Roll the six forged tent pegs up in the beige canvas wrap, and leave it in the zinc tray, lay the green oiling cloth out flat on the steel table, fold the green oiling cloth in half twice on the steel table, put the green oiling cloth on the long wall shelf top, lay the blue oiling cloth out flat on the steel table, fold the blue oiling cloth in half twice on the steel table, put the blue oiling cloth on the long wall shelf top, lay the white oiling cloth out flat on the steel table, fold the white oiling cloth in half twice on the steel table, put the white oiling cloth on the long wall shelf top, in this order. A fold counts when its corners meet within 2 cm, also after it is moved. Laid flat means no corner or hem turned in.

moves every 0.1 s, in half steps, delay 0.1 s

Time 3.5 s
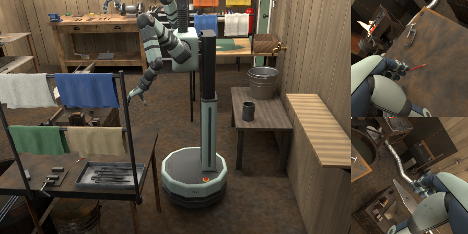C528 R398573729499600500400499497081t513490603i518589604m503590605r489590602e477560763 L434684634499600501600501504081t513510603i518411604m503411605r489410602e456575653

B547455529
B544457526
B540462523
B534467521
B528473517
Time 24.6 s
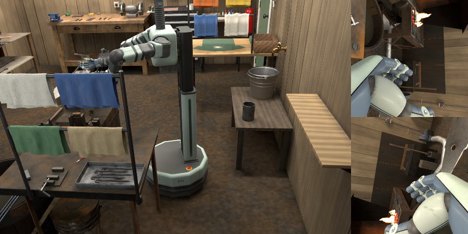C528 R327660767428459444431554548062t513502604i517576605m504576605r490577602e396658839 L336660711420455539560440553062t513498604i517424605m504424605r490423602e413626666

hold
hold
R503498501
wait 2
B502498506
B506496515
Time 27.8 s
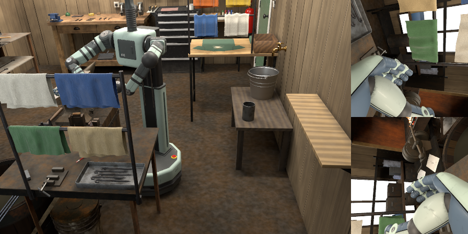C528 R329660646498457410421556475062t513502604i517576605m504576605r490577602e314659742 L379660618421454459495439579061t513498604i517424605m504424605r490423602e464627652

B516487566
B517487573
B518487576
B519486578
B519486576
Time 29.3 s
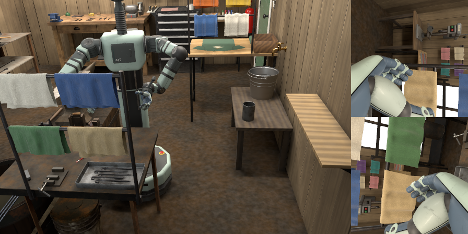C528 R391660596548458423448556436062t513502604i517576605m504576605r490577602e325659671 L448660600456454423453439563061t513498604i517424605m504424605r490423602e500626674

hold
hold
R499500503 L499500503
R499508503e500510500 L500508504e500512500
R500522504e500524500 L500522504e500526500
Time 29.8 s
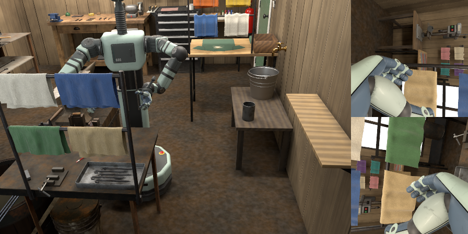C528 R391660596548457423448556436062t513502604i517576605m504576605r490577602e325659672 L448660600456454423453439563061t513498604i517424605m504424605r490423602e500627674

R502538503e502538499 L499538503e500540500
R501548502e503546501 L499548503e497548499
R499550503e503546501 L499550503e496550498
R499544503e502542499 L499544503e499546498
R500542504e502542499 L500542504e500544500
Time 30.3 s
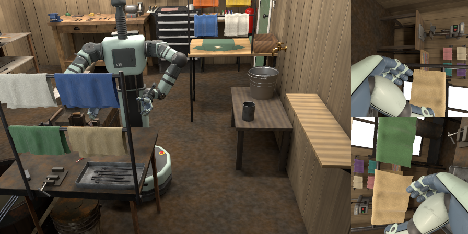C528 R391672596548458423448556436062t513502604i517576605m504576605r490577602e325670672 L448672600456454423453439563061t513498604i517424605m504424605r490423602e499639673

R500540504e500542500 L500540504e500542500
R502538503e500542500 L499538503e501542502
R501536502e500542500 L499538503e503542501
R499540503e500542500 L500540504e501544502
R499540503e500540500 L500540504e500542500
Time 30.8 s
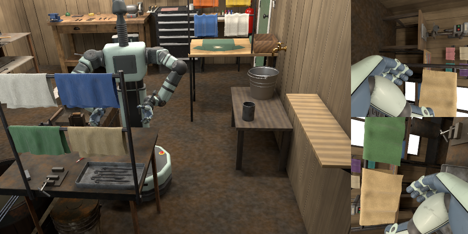C528 R391683596548457423448556436062t513502604i517576605m504576605r490577602e325682672 L448683600456454423453439563061t513498604i517424605m504424605r490423602e499650674

R499536503e500538500 L499536503e501540502
R499524503e499534498 L499526503e504532502
R499510503e498520497 L501512502e506518503
hold
hold
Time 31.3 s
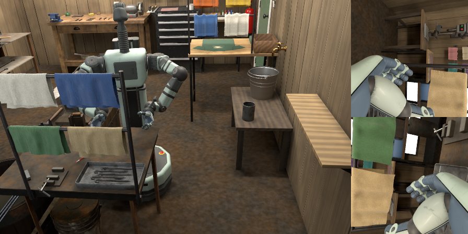C528 R391690596548457423448556436062t513502604i517576605m504576605r490577602e325689671 L449690600456454423453439563061t513498604i517424605m504424605r490423602e500657674

hold
hold
hold
B506496498
B518488495
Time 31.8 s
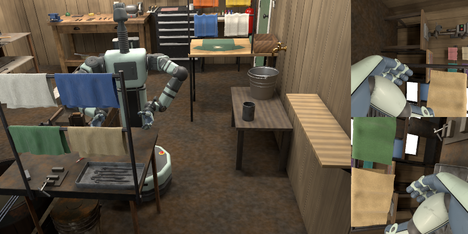C528 R391690596548457423448556436062t513502604i517576605m504576605r490577602e324688671 L448690600456454423453439564061t513498604i517424605m504424605r490423602e500657673

B531480491
L492504493 B540475488
B542473487
B539474489
L503494510 B530480491
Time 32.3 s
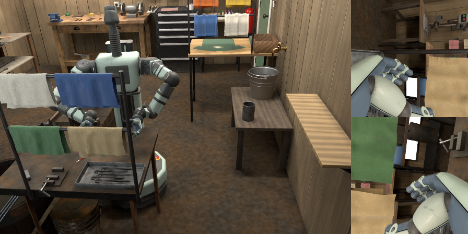C528 R372691575545458421445557439061t513502604i517576605m504576605r490577602e310688654 L430691577453455425456438565061t513498604i517424605m504424605r490423602e485657649

B518489495
hold
hold
hold
hold
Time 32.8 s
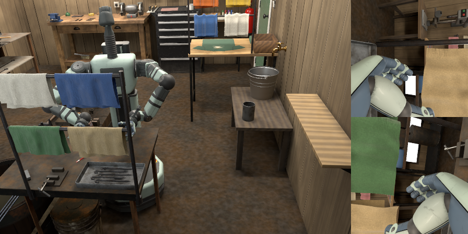C528 R369689572544457421445556438061t513502604i517576605m504576605r490577602e307688650 L427689574452454425456439566061t513498604i517424605m504424605r490423602e482656644

hold
hold
hold
R503498505
hold
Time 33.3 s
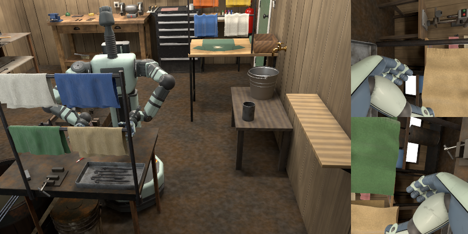C528 R369690571544457421445556439061t513502604i517576605m504576605r490577602e307688650 L426690573452454425456439566061t513498604i517424605m504424605r490423602e482657644

hold
R507502496t500501500i500499500m500499500r500499500 L502502495t500499500i500501500m500501500r500501500
R517506490t500503500i500497500m500498500r500498500 L506504485499500503500t500497500i500502500m500502500r500502500
R534512479499500498500t500506501i500496501m500499500 L510508473501500506500t500495500i500503500m500501500r500502500
R548518466501502497500t500503500m500499500 L515512462502500508500t500497500m500501500
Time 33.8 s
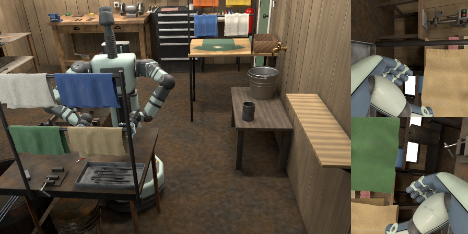C528 R372692569544457421445556439057t513505604i517574605m504575605r490575602e311690649 L427691569453453425458438566057t513495604i517426605m504425605r490425602e482658644

R559522458501502497500t500502500i500499500r499497500 L520514450500498509500t500497500r499503500
R561524454501502497500t500508500i500496500m500497500r499495500 L521514444501498511500t500492500i500505500m500503500r499505500
R557522454t500501500i500501500m500499500r500499500 L519512444501498511500t500498500i500502500m500501500r500501500
R551520455501502497500t500503500i500498500m500496500r500497500 L515510445501498511500t500497500i500504500m500504500r500503500
R542516456i500497500m500495500r500496500 L510508448501498511500m500505500r500504500
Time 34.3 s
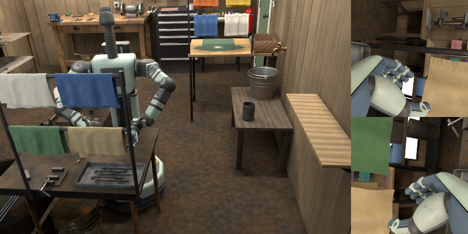C528 R386697557542456420445558440050t513510604i517571606m504573605r489572602e325692644 L432694556458450424462434565049t513490604i517430605m504427605r489428602e482662644

R534512458501502497500t500503500m500495500r500495500 L507506452501498511500t500497500i500504500m500505500r500505500
R521508460501502497500t500501500m500498500r500496500 L504504454501500511500m500505500
R511504462501500497500t501513498i500494499m500497499 L500502456501500511500t500490500i500506500m500502500r500502500
R502498460499500498500t500501500i500499500m500499500 L497498458t500500501i500501500
R497494458t500504500i500497500m500497500 L494494457t500501500m500501500
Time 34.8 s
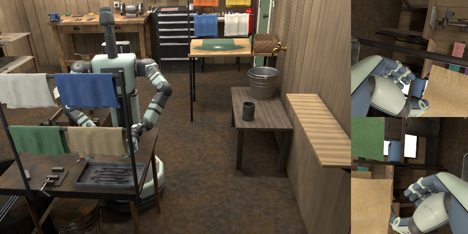C528 R393700545539455420446559441037t513517604i517565605m504567605r489566602e340693643 L434696542464447423469430564037t513484604i517436605m504433605r489433602e477667642

R494494457t499495501i500501500m500499501 L494494457
R492492458m500499500 L494492457
R494490462 L494490462t500501500
R495488466 L496490468
R496490477 L497488479
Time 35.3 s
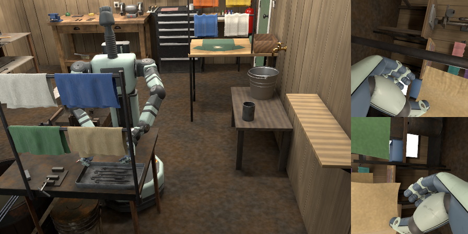C528 R392699533539455420446559440040t512513605i517566605m504565605r489566602e349690642 L432695530463447423469430564040t513487604i517435605m504434605r489434602e468671640

R498488488 L498486488
R496484498 L498486497
R498482505 L499482503
R498480508 L499480507
R498480508t500502500i500498500m500499500r500498500 L499480507t500498500i500501500m500502500r500502500
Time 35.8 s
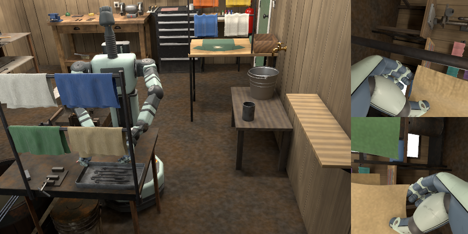C528 R392695530539455420446559441040t512513605i517566605m504565605r489566602e352687640 L432691528464447423469430564040t513487604i517435605m504434605r489434602e465670639

R497482506i500499500m499500500r500497500 L499484507t500496500i500502500m500501500r500503500
R497484506t501510499i500495500m500498500r500495500 L501486506t501486498i500508499m500504499r500506500
R497486506t500501500i500499500m500499500r500499500 L501488506t500498500i500502500m500503500r500502500
R494488506t500503500i500497500m500496500r500497500 L500488504t500498500i500503500m500504500r500504500
R494490506t500502500i500495500m500495500r500496500 L500490504t499500501i500503501m500504501r500504500
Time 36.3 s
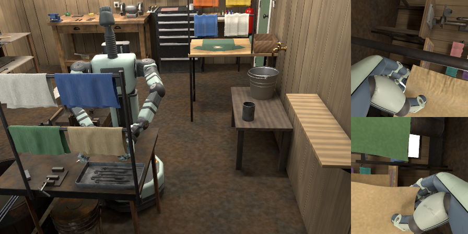C528 R391692531539455420446559441033t513518605i517563605m503563605r489562602e348686640 L432688528464447423469429564029t513480604i517439605m504439605r489439602e468667639

R494492506 L502492503t500499500i500501500m499500500r500505500
Rt500504499i500498500m500499500r500496500 L502494503t501484496i500508498m500504499r500504500
Rt501514496i500493498m500497499r500496500 Lt500499500i500501500m500501500r500501500
Rt502524492i500488496m500493498 Lt500494498i500505499m500503499r500503500
Rt503527489i500485495m500491497r500498500 Lt501489496i500508498m500505498r500504500
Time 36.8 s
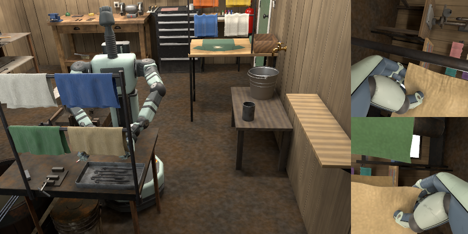C528 R390691531539455420446559440016t513528602i517555604m503558604r489556602e346686639 L433687528464447423469430564018t513473603i517444605m503442605r489444602e468666639

R498496504t502517493i500490497m500493498r500497500 Lt502484494i500510497m500506498
Rt500505499i500495499m500497500r500496500 Lt501490497
Rt499499502i500496500m500500501r500496500 Lt500500501i500501501m500502501r500502500
Rt499496502i500497500m500500501r500496500 Lt499504502i500499501m500500501r500503500
Rt499494503i500498500m500500501r500497500 Lt499505502i500499501m500500501r500503500
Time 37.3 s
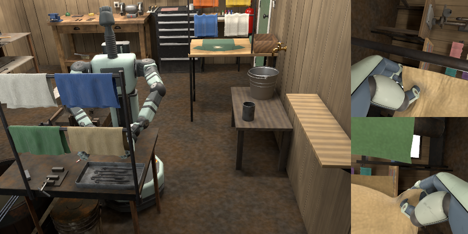C528 R390691531539455420446559440000t514540600i518550604m503551603r489551602e346686639 L433687528464447423469430564002t514463600i517451604m503448604r489448602e468666639

Rt499494502i500500501r500497500 Lt499505503r500503500
Rt500495502i500501501 Lt500505502i500499501m500500501
Rt500490503i500505501m500502501r500505500 Li500499501r500502500
Rt500488502i500507500m500505501r500509500
R498496505m500505501 Lt500507501i500495500m500497500r500492500
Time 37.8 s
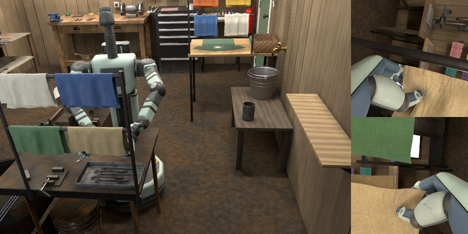C528 R390691531539455420446559440014t513527604i518553605m503553605r489553602e346686639 L433687528464447423469430564010t513470603i517449605m503448605r489452602e468666639

Ri500503500 Lt500508501i500494500m500496500r500491500
hold
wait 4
Ri500501501m500499500r500499500 Lt500499500
Rt500504500i500497500m500496500r500496500 Lt500496500i500503500m500504500r500504500
Ri500496500m500495500r500495500 Lt500495500i500504500r500505500
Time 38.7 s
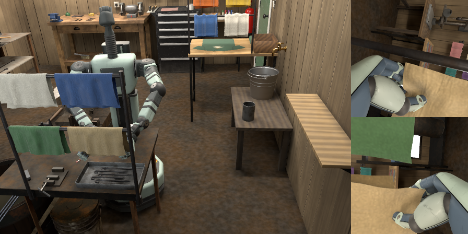C528 R390690532539455420446559440020t513523604i518556605m503555605r489556602e346686639 L433687528464447423469430564020t513477604i517444605m503444605r489444602e468666639

Rt500504500i500495500m500495500r500495500 Li500504500m500505500r500505500
Rt500503500i500496500m500495500r500495500 Lt500496500i500504500m500505500r500505500
Rt500503500i500495500m500495500r500495500 Lt500496500i500504500m500505500r500505500
Rt500503500i500495500m500495500r500495500 Li500504500m500505500r500505500
Rt499503500i500495500m500494500r500495500 Lt499496500i500504500m500505500r500505500
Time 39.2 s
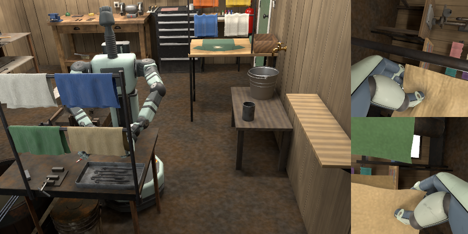C528 R390690532539455420446559440008t513528604i518549605m503548606r489548602e346686639 L433687528464447423469430564008t513471604i517450605m503452605r489452602e468666639

Rt499504500i500495500m500494500r500495500 Lt499496500i500504500m500505500r500505500
Ri500494500m500494500r500494500 Lt500496500i500505500m500505500r500505500
Rt500504500i500494499m500494499r500494500 Lt500496500i500505500m500505500r500506500
Rt500504500i500494498 Lt500495500i500505500m500505500
Rt500505500 Lt500494500i500506499
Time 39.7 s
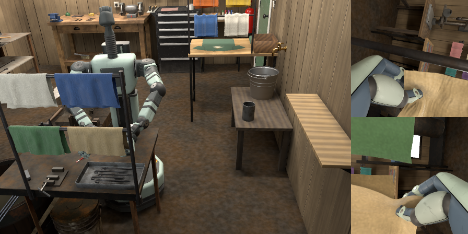C528 R390690532539455420446559440000t512531605i518542605m503540606r489539603e346686639 L433687528464447423469430564000t512468605i518456606m503458606r489460603e468666639

Lt500492499i500506498m500504499
Rt502514495i499493498m501495498 Lt502485495i499509497m501506497
Rt504529485i497484492m502490494 Lt504468485i498517492m502511494
Rt507541473i496476486m502486491 Lt507456472i497524486m502515490
Rt507540473i496476486m502486491 Lt507456470i497525485m503515490
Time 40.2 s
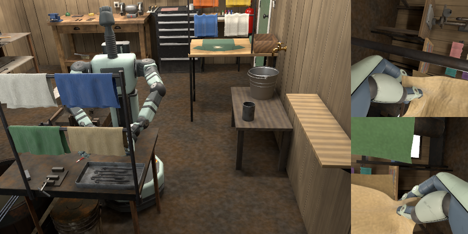C528 R390690532539455420446559440000t512535604i519541605m503539606r489538602e346686639 L433687528464447423469430564000t512465605i518459605m502461606r489461602e468666639

Lt507458471m503514491
Rt508534475
hold
Rt508534476
L500496504
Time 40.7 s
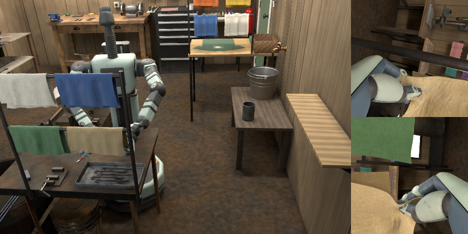C528 R390690532539455420446559440000t511539603i518541605m503539606r489538602e346686639 L433687528464447423469430564000t513464605i518458605m503461606r489461602e468666639

R498496508502500499500e501506502 L500496509
R499494514e492508502 L501494513503500501500
R500488525504500500500e478506501 L501490522504500500500
R499482535507500501500 L500486532506500499500
R501478546507500501500 L503482542507498501500
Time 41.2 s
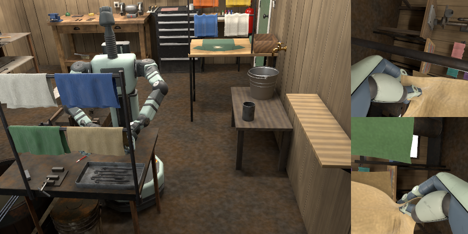C528 R391689536539458418446562443000t511539603i518541605m503539606r489538602e340687640 L433685532464450422468428561000t513464605i518458605m503461606r489461602e474663641

R503478549509500500500 L503482549509500500500
R504476551508500498500 L503482549509500500500
R502476552508500498500 L504482548509500500500
R502478547509500500500 L502484545509500500500
R502480540507500501500 L501484538506500499500
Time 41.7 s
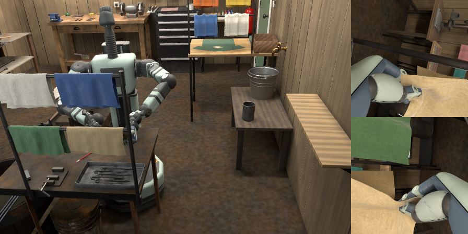C528 R392683549539465415447567448000t511539603i518541605m503539606r489538602e330687640 L435682545464456418468423555000t513464605i518459605m503461606r489461602e485655646

R501486530504500500500 L500488528504500500500
R499492519 L501494518
R498496508502502499500 L500496509
hold
hold
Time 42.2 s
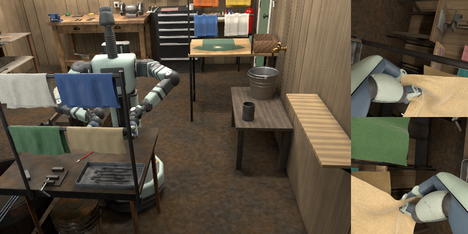C528 R392682553538467414446568450000t511539603i518541605m503539606r489538602e328686641 L435680548464458417468422553000t513464605i518459605m503461606r489461602e488653648

R499498503
hold
hold
R499498503
hold
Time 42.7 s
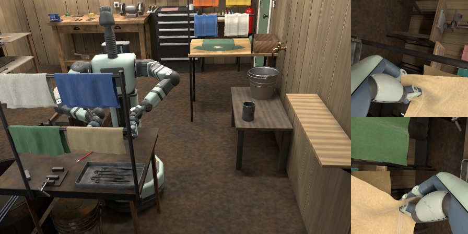C528 R392682553538467414446568450000t511539603i518541605m503539606r489538602e329686640 L435680548464458417468422553000t513464605i518459605m503461606r489461602e488653648

Re498490497
Re490468490
Re485450486
Re489448485
R499500503e492452491
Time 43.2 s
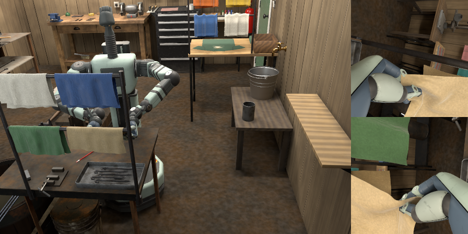C528 R392681553538466414446568450000t511539603i518541605m503539606r489538602e326676638 L435680548464458417468422553000t513464605i518459605m503461606r489461602e488653648

R499500503e499454489
Re499454494
R499498503502498499500e502454492
R499500503e509452492
R499500503502500499500e517452493
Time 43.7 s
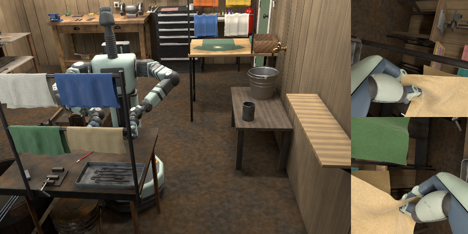C528 R392682553539466414447568449000t511539603i518541605m503539606r489538602e326663635 L435680548464458417468422553000t513464605i518459605m503461606r489461602e488654648

Re522454494
Re525458495 L499500503502500499500
Re530456497
Re532456500
R498498501e525472500
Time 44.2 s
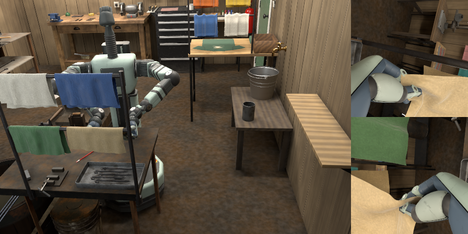C528 R392682553539466414447568449000t511539603i518541605m503539606r489538602e331653635 L435680548464459416468421553000t513464605i518459605m503461606r489461602e488653648

Re513490499
hold
R497498502
hold
hold
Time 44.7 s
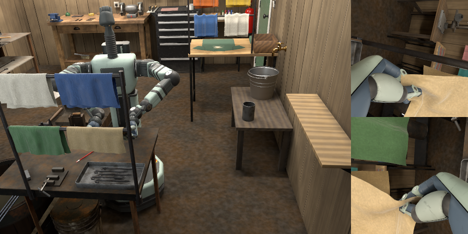C528 R392681553539467414447568450000t511539603i518541605m503539606r489538602e333648635 L435680548464459416468421553000t513464605i518459605m503461606r489461602e488653648

R499492503 L499492503
R499480503e503484501 L499478503e498484497
R499464503e504468500 L499462503e496466498
R498450504e502462499 L498450504e498458497
R498456504e502466499 L498456504e498464497
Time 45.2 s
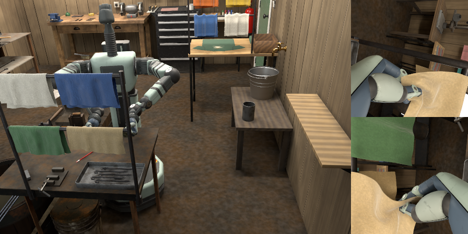C528 R392676553539467414447568450000t511539603i518541605m503539606r489538602e333645635 L435675548464459416468422553000t513464605i518459605m503461606r489461602e489649648

R498462501e502468499 L499462503e499470498
R498464501e503466498 L500464500e497468495
R499460503e504462500 L500460500e496464498
R498462504e504464500 L498462504e497464495
R498464504e503466498 L498464505e498468497
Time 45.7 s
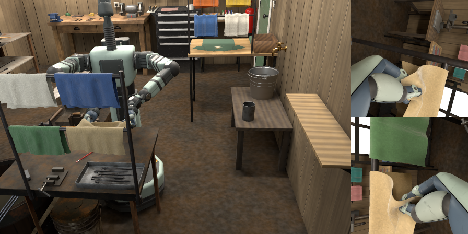C528 R392665553539467414447568450000t511539603i518541605m503539606r489538602e333633635 L435663548464459416468421553000t513464605i518459605m503461606r489461602e489637648

R498464504e503466498 L499464503e496466498
R499470503e506470499 L498470501e494470494
Re508480498 Le494482494
hold
L499500503
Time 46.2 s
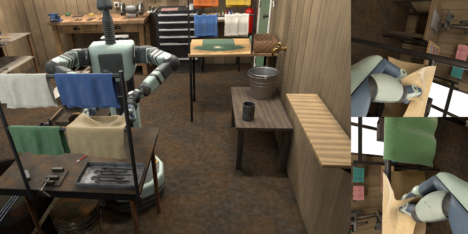C528 R392659553539467414447568450000t511539603i518541605m503539606r489538602e333626635 L435658548464459416468421553000t513464605i518459605m503461606r489461602e488631648

hold
hold
hold
B499501499
B493507495
B483517487
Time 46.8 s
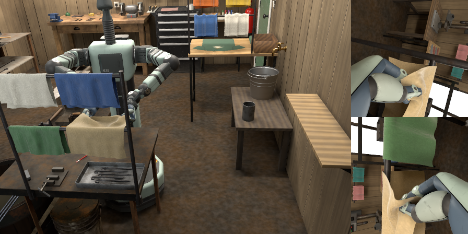C528 R392659553538467414447568450000t511539603i518541605m503539606r489538602e334626636 L435658548464459416468421553000t513464605i518459605m503461606r489461602e489631649

R502494508 B472527479
B465535473
B460540469
B460541469
B463537472
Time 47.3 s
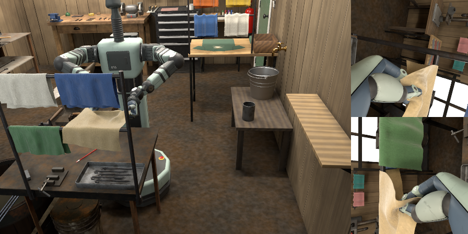C528 R393658569532466411443568454000t511539603i518541605m503539606r489538602e340626655 L435657561457459420472422555000t513464605i518458605m503461606r489461602e497630656

B471529477
B481519484
B491509493
hold
hold
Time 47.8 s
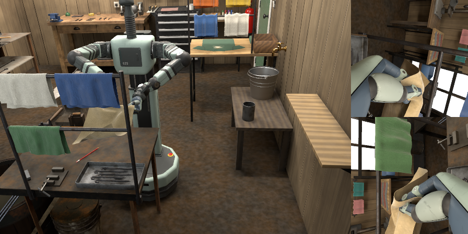C528 R395659583525467409440568458000t511539603i518541605m503539606r489538602e349626673 L437657572451459423476421557000t513463605i518458605m503461606r489461602e504631662

hold
hold
hold
hold
hold
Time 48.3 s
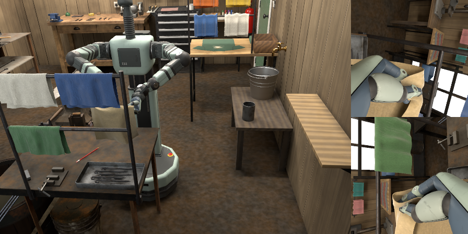C528 R395659583525467409440568458000t511539603i518541605m503539606r489538602e349626672 L436657572452459423476421557000t513463605i518458605m503461606r489461602e505631662

hold
hold
hold
hold
hold
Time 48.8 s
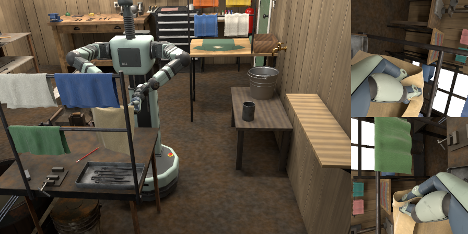C528 R395659583525467409440568458000t511539603i518541605m503539606r489538602e349626673 L436658572451459423476421557000t513463605i518458605m503461606r489461602e505631662

hold
hold
hold
hold
hold
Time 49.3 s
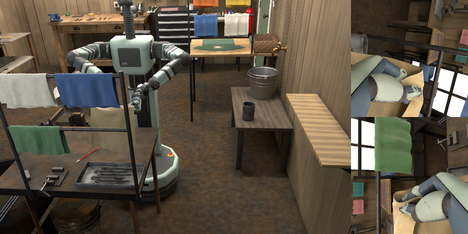C528 R395659583525467409440568458000t511539603i518541605m503539606r489538602e349626673 L436658572451459423476421557000t513463605i518458605m503461606r489461602e505631662

hold
hold
hold
hold
hold
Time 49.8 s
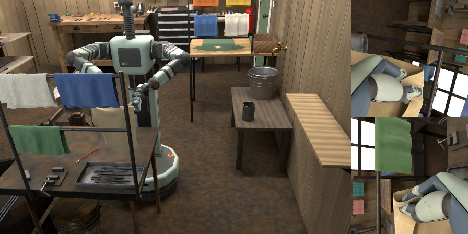C528 R395659583525467409440568458000t511539603i518541605m503539606r489538602e349626673 L436658572451459423476421557000t513463605i518458605m503461606r489461602e505631662

hold
hold
hold
hold
hold
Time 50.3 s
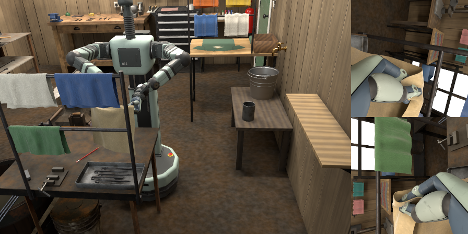C528 R395659583525467409440568458000t511539603i518541605m503539606r489538602e349626673 L436658572451459423476421557000t513463605i518458605m503461606r489461602e505631662

hold
hold
hold
hold
hold
